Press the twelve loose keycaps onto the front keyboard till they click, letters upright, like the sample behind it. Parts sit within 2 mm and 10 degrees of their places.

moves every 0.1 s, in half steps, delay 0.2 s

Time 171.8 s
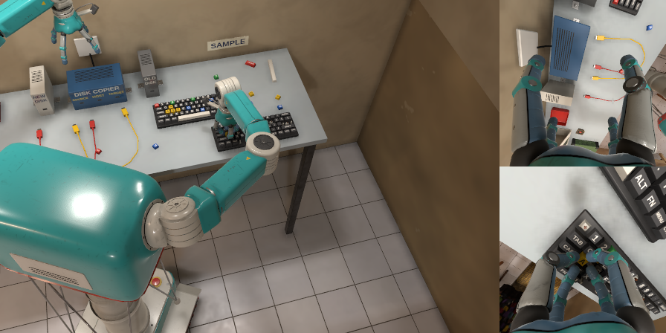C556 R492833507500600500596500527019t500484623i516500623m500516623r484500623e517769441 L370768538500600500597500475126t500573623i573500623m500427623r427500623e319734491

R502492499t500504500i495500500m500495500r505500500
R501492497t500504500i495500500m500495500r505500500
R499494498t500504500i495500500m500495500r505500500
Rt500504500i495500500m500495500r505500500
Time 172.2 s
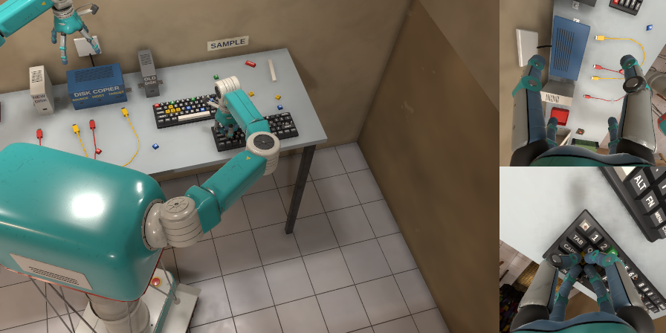C556 R492833507500600499596500528010t500488623i512500623m500512623r488500623e517769440 L370768539500600500597500475126t500573623i573500623m500427623r427500623e319734491

R500500500t500504500i495500500m500494500r505500500
R499502498t500505500i494500500r506500500
R499510498t500503499i495500498m500495498r505500498
R499514498t500506497i491500495m500491495r509500495
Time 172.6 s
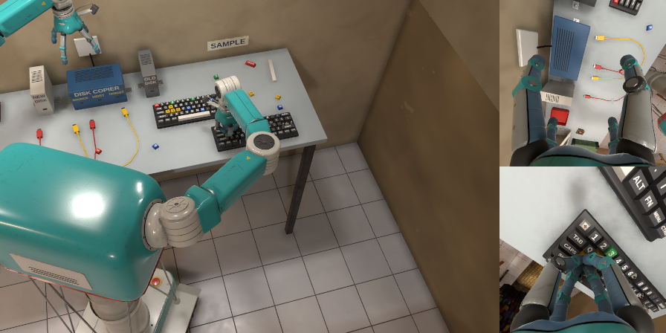C556 R492832508500600500596500527002t500492624i508500624m500508624r492500624e517769441 L370768539500600500597500475126t500573623i573500623m500427623r427500623e319734491

R499520498r509500495
R499524498t500513493i481500488m500480488r520500488
R499526498t500520486i471500478m500470477r530500478
R499528498t500523483i467500473m500466472r534500472
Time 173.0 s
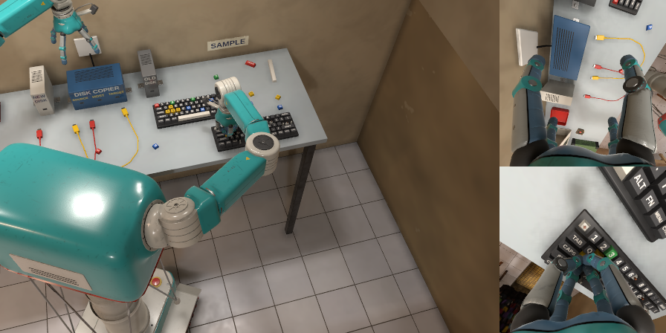C556 R492833508500600500596500527001t500493624i507500624m500507625r492500624e516769441 L369767538500600500597500475126t500573623i573500623m500427623r427500623e319734491

hold
hold
R499514498t500519486i471500477m500470476r530500477
R497498497t500503494i489500490m500489490r512500490
R490484495501502502500t500484499i513500498m500513498r488500498
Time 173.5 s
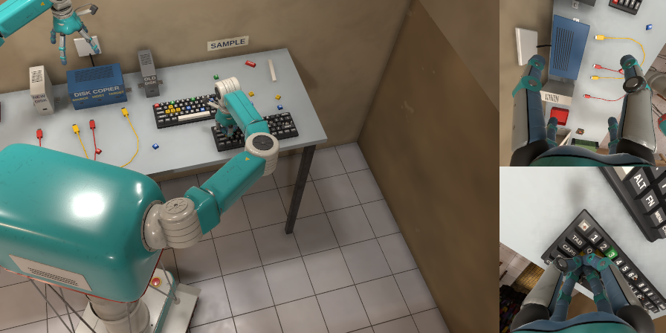C556 R492833508501600500596499527000t500494624i507500624m500507624r492500624e516769441 L369767538500600500597500475126t500573623i573500623m500427623r427500623e319734491

R473472491501506502500t500477501i521500499m500522499r479500499
R441472484500512500500i522500501m500522501r478500501
R411488477500518500500t500489501i515500501r485500501
R390498474500522500500i506500501
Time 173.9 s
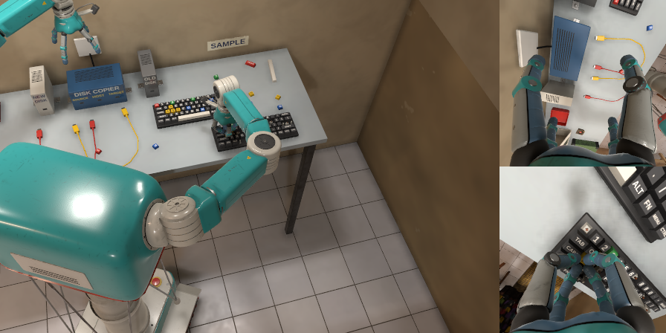C556 R489831507500600500597500525019t500482622i514500622m500514622r486500622e517768441 L370768539500600500597500475126t500573623i573500623m500427623r427500623e320734491

R380498470500524500500m500502500r498500500
R373496468500526500500
R376496469500526500500
R376498469501526502500e435518531
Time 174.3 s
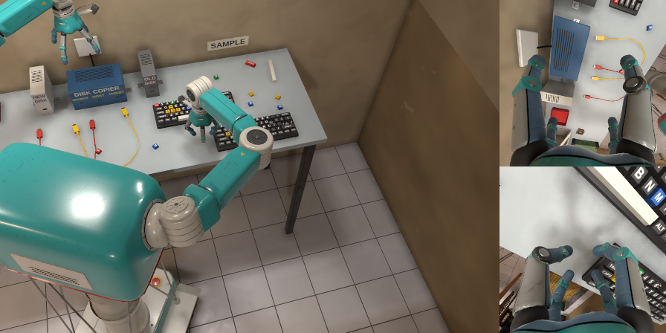C556 R467830502500600500599500510044t500471623i529500623m500529623r471500623e511769445 L370768539500600500597500475126t500573623i573500623m500427623r427500623e319734491

R376498469501526502500e428518529
R374496470500526500500e419514528
R376496469500526500500
R376498469500526500500
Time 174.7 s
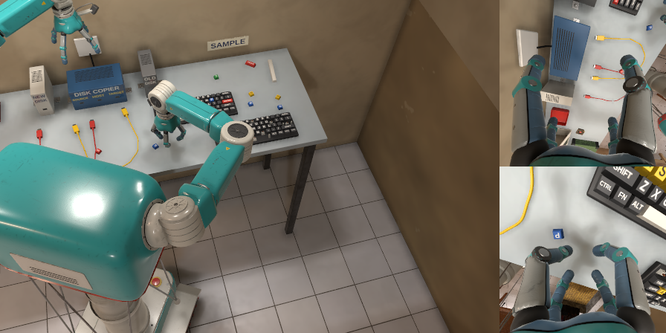C556 R439830496500600500600500491044t500471623i529500623m500529623r471500623e496772452 L370768539500600500597500475126t500573623i573500623m500427623r427500623e319734491

R378498470500526500500
R380498470501524502500
R389496471501522502500
R408498476500518500500
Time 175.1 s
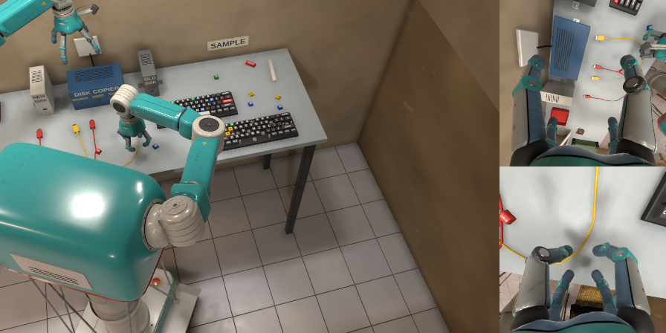C556 R412829490500600499596499471044t500471623i529500623m500529623r471500623e476773457 L370768539500600500597500475126t500573623i573500623m500427623r427500623e319734491

R432498483500514500500
R460498489500508500500
R481496494503504501500
hold
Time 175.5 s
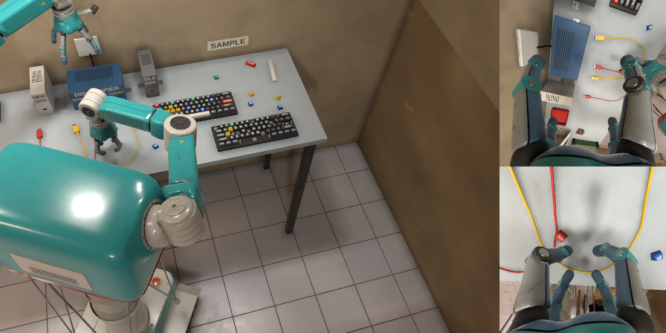C556 R391829486500600499591499458044t500471623i528500623m500529623r471500623e458773457 L370768538500600500597500475126t500573623i573500623m500427623r427500623e319734491

R499498498500500500500
hold
hold
hold
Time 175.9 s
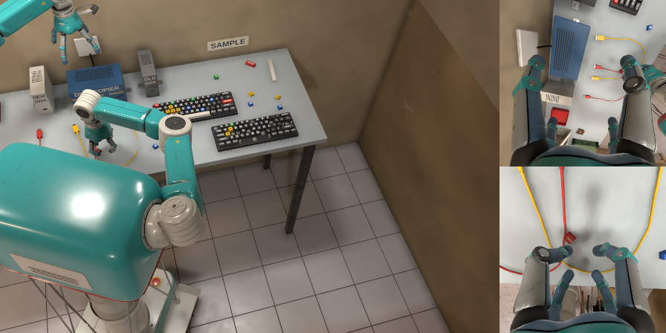C556 R389829485500600500590500456044t500471623i528500623m500529623r471500623e455773457 L370768539500600500597500475126t500573623i573500623m500427623r427500623e319734491

R497516499
R494534500
R494536500
R497526499
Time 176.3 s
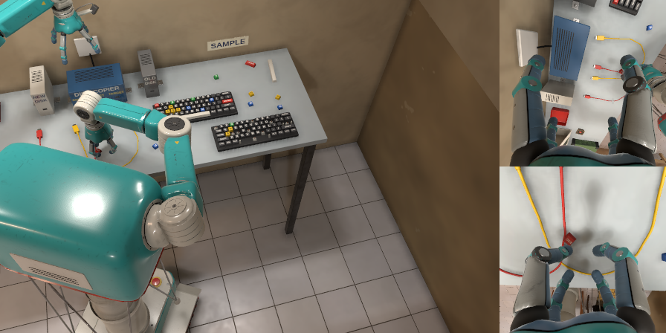C556 R389832485500600500590500457044t500471623i528500623m500529623r471500623e455774457 L370768538500600500597500475126t500573623i573500623m500427623r427500623e319734491

R499514498
R501504497
R511500500
R520500501
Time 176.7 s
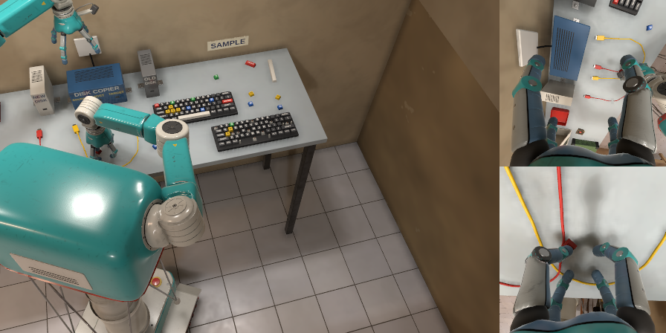C556 R388837485500600500590500457044t500472623i528500623m500529623r471500623e453777456 L370768538500600500597500475126t500573623i573500623m500427623r427500623e319734491

R531500503
R537500503
R536500504
R527498503
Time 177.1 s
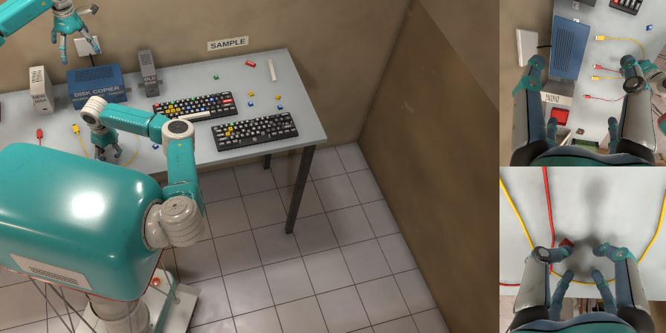C556 R393837486500600500590500457044t500471623i528500623m500529623r471500623e457777456 L370768538500600500597500475126t500573623i573500623m500427623r427500623e319734491

R515490501
R502480499
R484466504
R471460508
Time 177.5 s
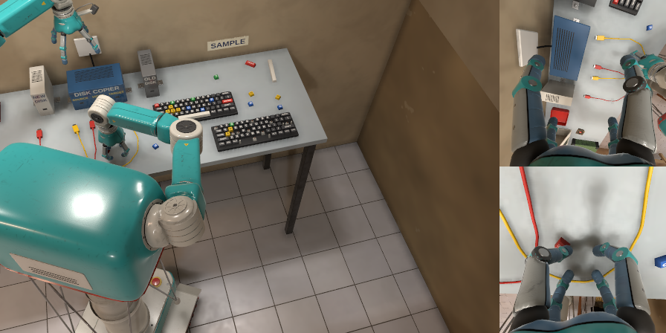C556 R398836487500600500590500457044t500471623i528500623m500529623r471500623e463777457 L370768539500600500597500475126t500573623i573500623m500427623r427500623e319734491

R470468511
R474482512
R483490506
hold
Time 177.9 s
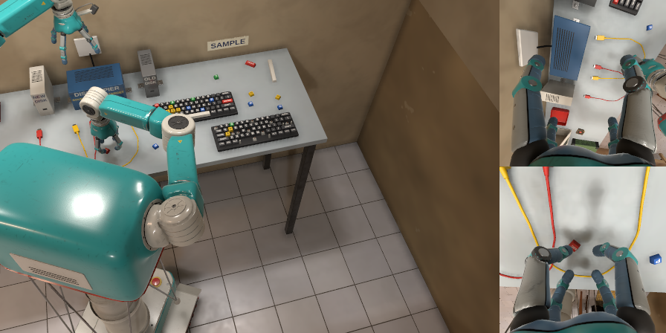C556 R392830489500600500590500457044t500471623i528500623m500529623r471500623e458773457 L370768539500600500597500475126t500573623i573500623m500427623r427500623e319734491

hold
hold
hold
R492516496500496500500t500505500i495500500m500496500r504500500
R486530497500490500500t500512500i487500500m500488500r511500500
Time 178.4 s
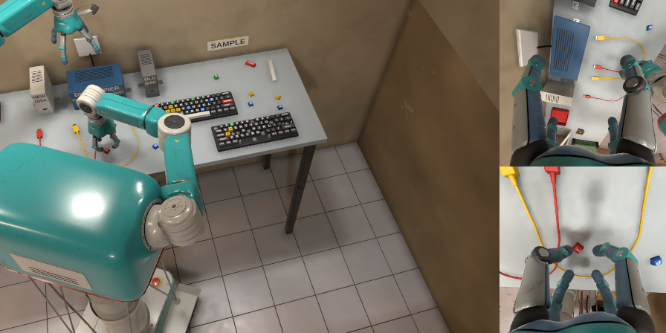C556 R391829490500600500590500457044t500471623i528500623m500529623r471500623e455772457 L370768539500600500597500475126t500573623i573500623m500427623r427500623e319734491

R488520496t500512500r511500500
R495504498t500512500i487500500m500488500r512500500
Rt500506500i493500499m500494500r505500500
Rt500505500i495500499m500494500r505500500
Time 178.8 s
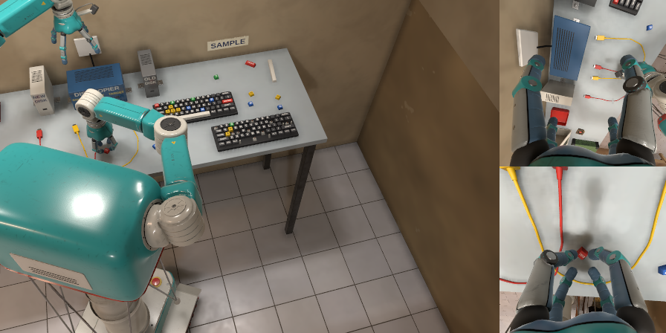C556 R389834489500600500592500461024t500482623i518500624m500519623r480500623e453774456 L370768539500600500597500475126t500573623i573500623m500427623r427500623e319734491

Rt500502499i496500499m500497499r503500499
Rt500505498i492500497m500493497r508500497
Rt500495500i505500500m500503500r498500500
Rt500489501i511500501m500509501r491500501
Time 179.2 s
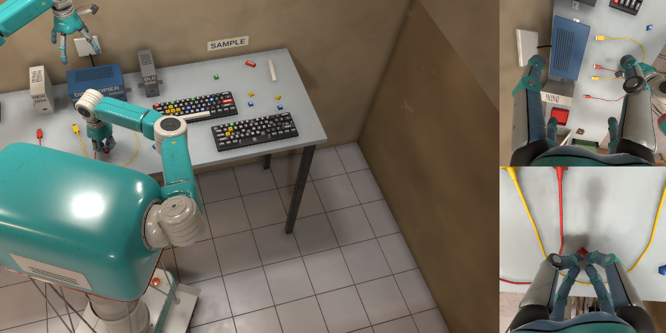C556 R389834489500600500592500461012t500488623i512500623m500513623r486500623e452774456 L370768539500600500597500475126t500573623i573500623m500427623r427500623e319734491

Rt500489501
R499498498502500499500
Rr497500500
hold
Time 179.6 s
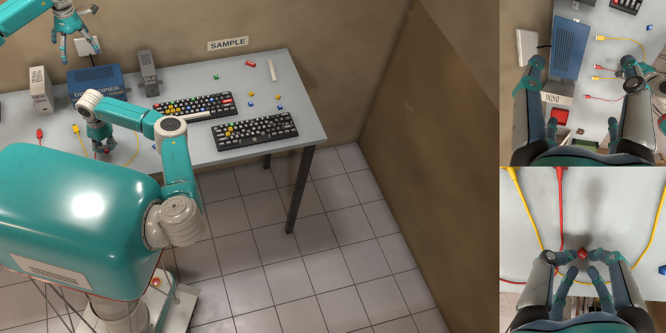C556 R389834489500600500592500461027t500479623i519500623m500519623r480500623e452774456 L370768539500600500597500475126t500573623i573500623m500427623r427500623e319734491

hold
R500494500
R499492498
R499486498
R499482498e502502499
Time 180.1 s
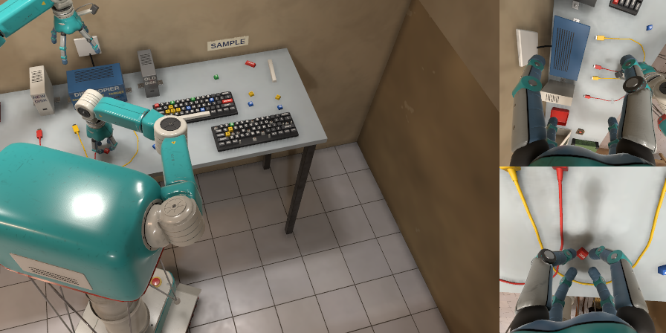C556 R389834489500600500592500461030t500478623i521500624m500521624r478500623e452773456 L370768539500600500597500475126t500573623i573500623m500427623r427500623e319734491

R499480498e504502499
R499484498e503496501
R500488500
hold
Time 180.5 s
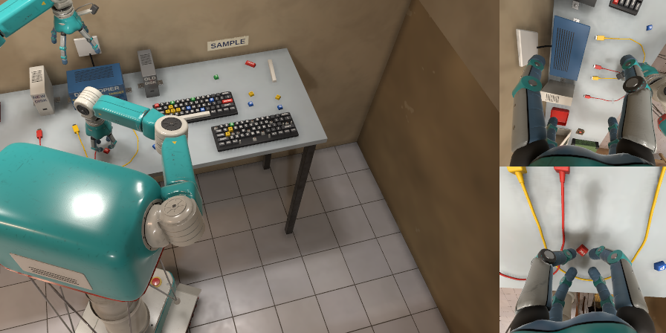C556 R389830489500600500592500461030t500478623i521500624m500521624r478500623e453773456 L370768539500600500597500475126t500573623i573500623m500427623r427500623e319734491

R499494498
hold
hold
hold
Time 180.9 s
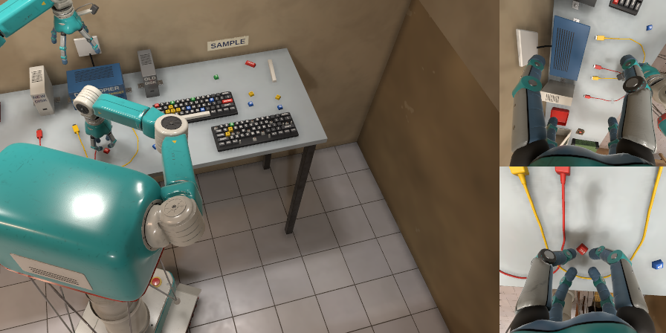C556 R388829489500600500592500461030t500478623i521500624m500521624r478500623e453772457 L370768539500600500597500475126t500573623i573500623m500427623r427500623e320734491

hold
hold
R499498498500498500500
hold
R497498499
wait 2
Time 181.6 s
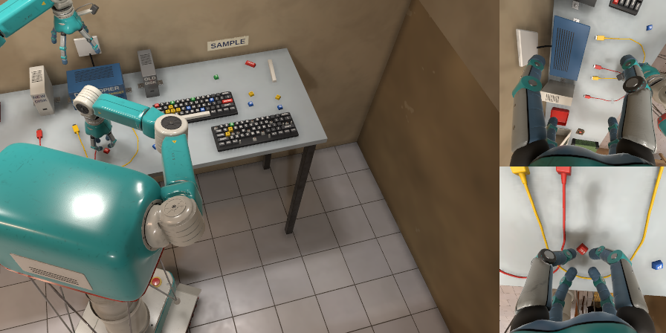C556 R388830489500600500592500461030t500478623i521500624m500521624r478500623e453772457 L370768539500600500597500475126t500573623i573500623m500427623r427500623e320734491

hold
R499510496
R499512496
R499506498
hold
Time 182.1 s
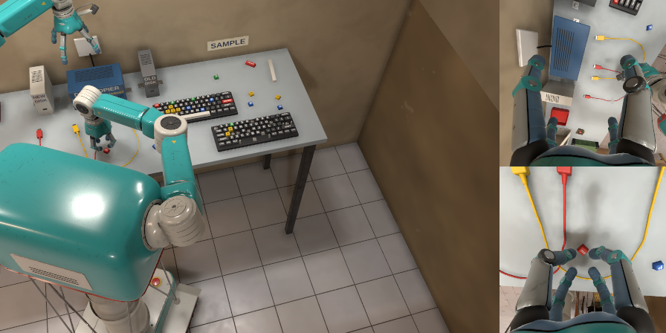C556 R388831489500600500592500461030t500478623i521500624m500521624r478500623e452773456 L370768539500600500597500475126t500573623i573500623m500427623r427500623e320734491

hold
hold
Rt500506500i494500500m500494500r508500500
Rr510500500
Rt500506500i494500500m500494500r505500500
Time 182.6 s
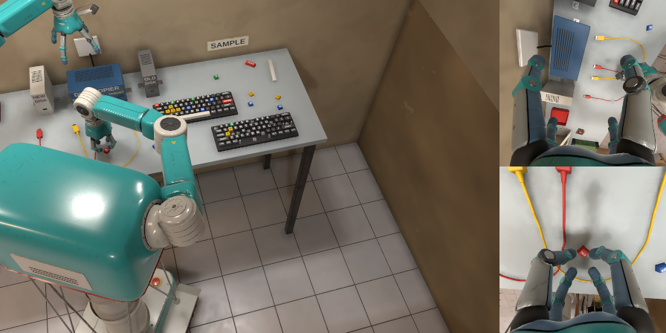C556 R388832489500600500592500461030t500478623i521500624m500521624r478500623e452773456 L370768539500600500597500475126t500573623i573500623m500427623r427500623e320734491

Rt500506499i494500499m500494499r505500499
Rt500503499i495500498m500495498r504500498
Rt500505498i492500497m500492497r508500497
Rt500495500i505500500m500505500r495500500
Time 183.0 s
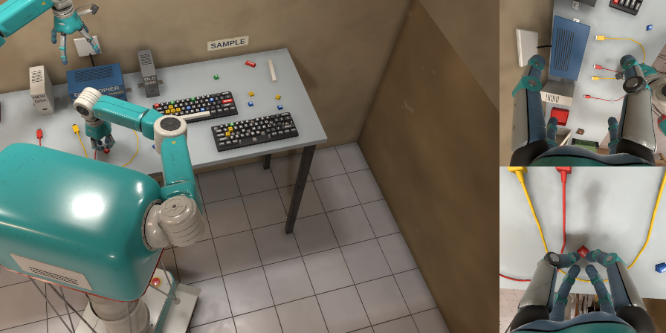C556 R388832489500600500592500461014t500486623i514500623m500514623r486500623e452773456 L370768539500600500597500475126t500573623i573500623m500427623r427500623e320734491

Rt500491501i510500501m500510501r489500501
hold
R499496498501500502500r493500501
hold
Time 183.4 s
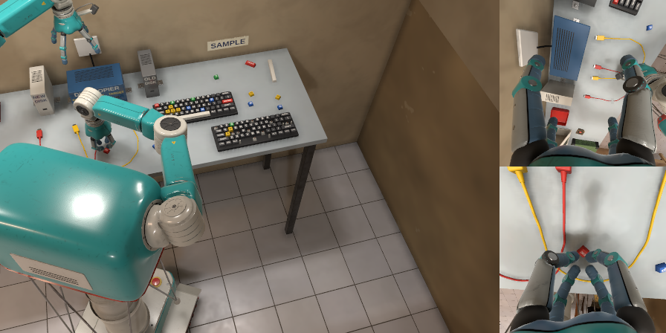C556 R388832489500600500592500461022t500481623i517500623m500517623r483500622e452773456 L370768539500600500597500475126t500573623i573500623m500427623r427500623e320734491

hold
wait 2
R501494497
R501492497
R500490500
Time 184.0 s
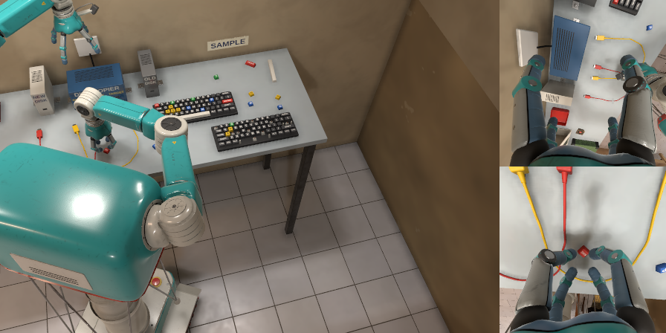C556 R388832489499600500592501461029t500479623i521500623m500521623r479500623e453773456 L370768539500600500597500475126t500573623i573500623m500427623r427500623e320734491

R500488500
R499490498
R499492498
hold
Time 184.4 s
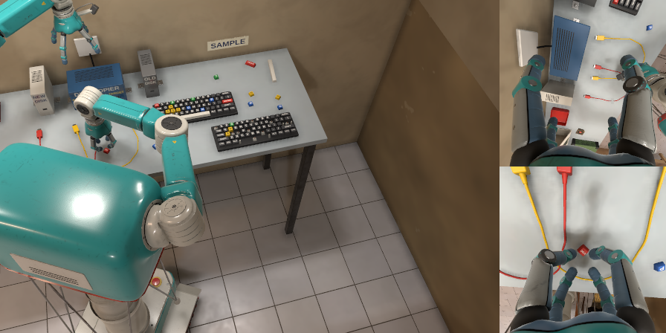C556 R388830489499600500592501461029t500479623i521500623m500521623r479500623e453773457 L370768539500600500597500475126t500573623i573500623m500427623r427500623e320734491

hold
hold
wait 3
R499514498
R499518498
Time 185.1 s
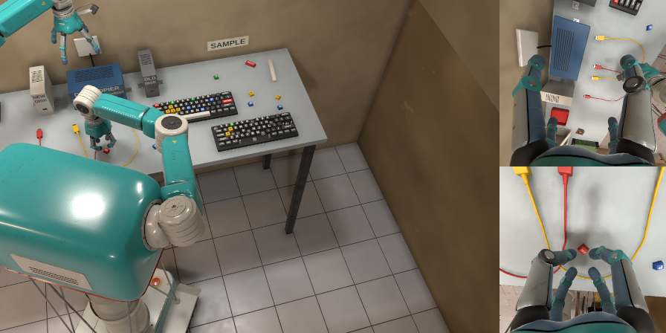C556 R388829489499600500592501461029t500479623i521500623m500521623r479500623e453772457 L370768539500600500597500475126t500573623i573500623m500427623r427500623e320734491

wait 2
R499498498
hold
Rt500505500i496500500m500496500r504500500
Ri495500500m500495500r510500500
Rt500506500i495500500m500495500r505500500
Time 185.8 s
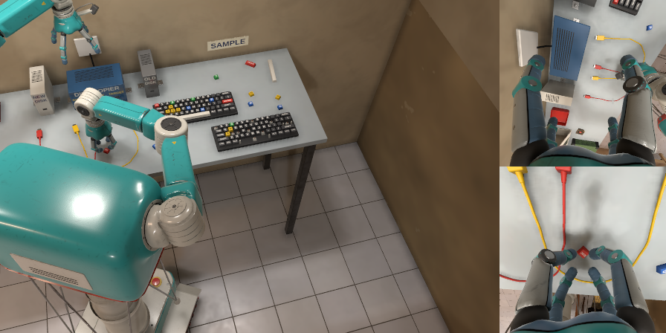C556 R388832489499600501592501461029t500479623i521500623m500521623r479500623e453774456 L370768539500600500597500475126t500573623i573500623m500427623r427500623e320734491

Rt500506500i494500500m500495500r505500500
Ri495500500m500495500r504500500
Rt500502499i496500499m500496499r504500499
Rt500505497i492500496m500492496r509500496
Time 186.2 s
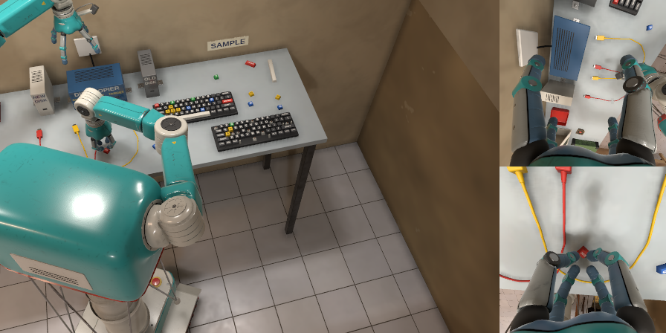C556 R388832489499600500592501461018t500485623i516500623m500517623r485500623e453774456 L370768539500600500597500475126t500573623i573500623m500427623r427500623e320734491

Rt500501500i498500500m500498500r501500500
Rt500497501i502500501m500502501r497500501
Rt500492502i509500502m500508502r490500502
Rt500490501i510500501m500510501r489500501
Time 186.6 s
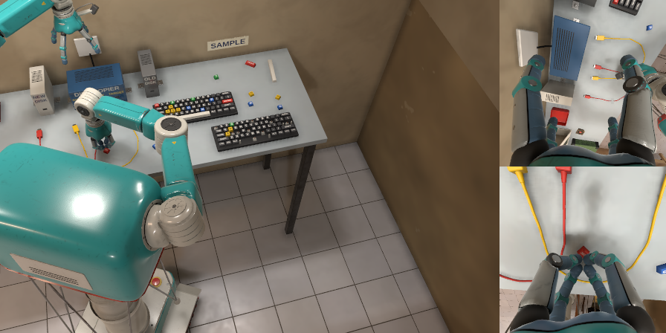C556 R388832489499600500592501461007t500490622i510500621m500510621r491500621e453774456 L370768539500600500597500475126t500573623i573500623m500427623r427500623e320734491

Ri508500500
Ri505500500
hold
hold
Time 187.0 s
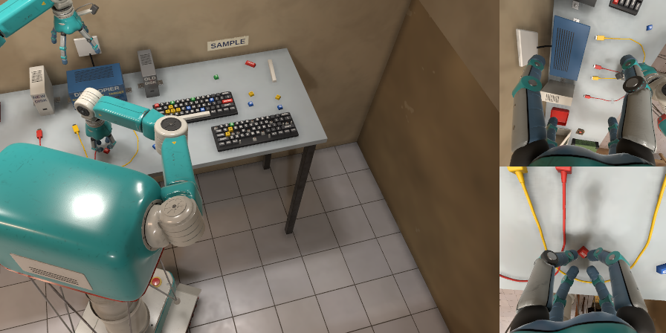C556 R388832489499600500592501461026t500480624i519500623m500519623r481500623e453774456 L370768539500600500597500475126t500573623i573500623m500427623r427500623e320734491

R499496498
R499494498
R499490498
R501488497
R501488497
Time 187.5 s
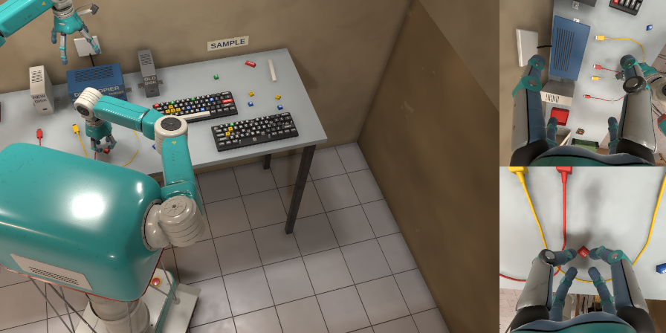C556 R388832489499600500592501461029t500479624i521500623m500521624r479500623e453773456 L370768539500600500597500475126t500573623i573500623m500427623r427500623e320734491

R500490500
R500492500
R499494498
hold
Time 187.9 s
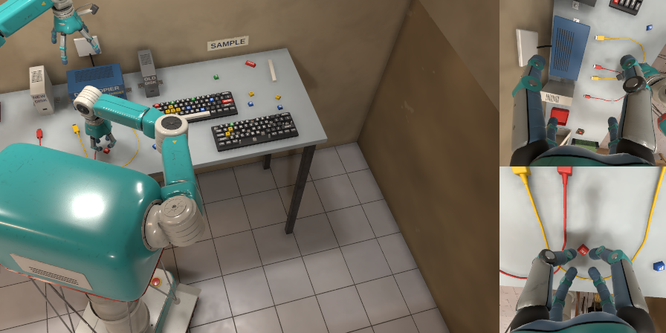C556 R388830489499600500592501461029t500479624i521500623m500521624r479500623e453773457 L370768539500600500597500475126t500573623i573500623m500427623r427500623e320734491

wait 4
R504498499 B500500501
R506498498500502500500 L495496498 B500500505
R506498500 L488496496500498500500 B500500511
R506496498 L478496493500496500500 B500500517
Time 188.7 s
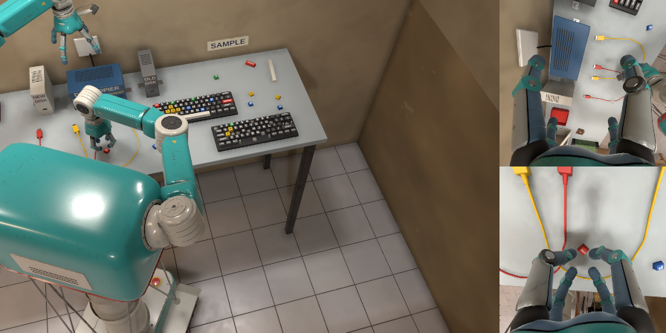C556 R388830489499600501592501461029t500479624i521500623m500521624r479500623e453772457 L370768539500600500597500475126t500573623i573500623m500427623r427500623e320734491

R505496496500502500500 L475496490500496500500 B500501518
R506496498500504500500 L483498494 B500502516
R510498503500504500500 L496498500 B500502512
R511498502500504500500 L507498502 B500503507
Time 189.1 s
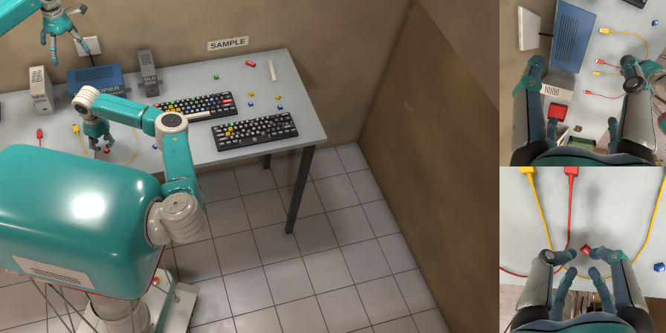C556 R386829489499600500593501464029t500479624i521500623m500521624r479500623e453772459 L361767536500600500598500481126t500573623i573500623m500427623r427500623e313734487

R513498500500504500500 L516496503500502500500
R510498498 L518496502502504499500
R508498499500502500500 L511498502
R504496500 L507498502500502500500
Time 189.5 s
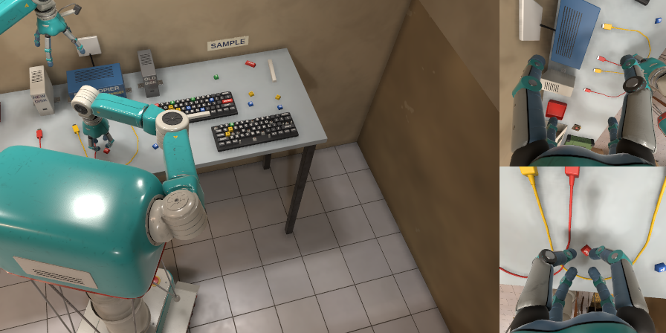C556 R387830489499600500593501463029t500479624i521500623m500521624r479500623e454773461 L359768536500600500598500483126t500573623i573500623m500427623r427500623e312734485

R503496501500502500500
hold
L499496498
hold
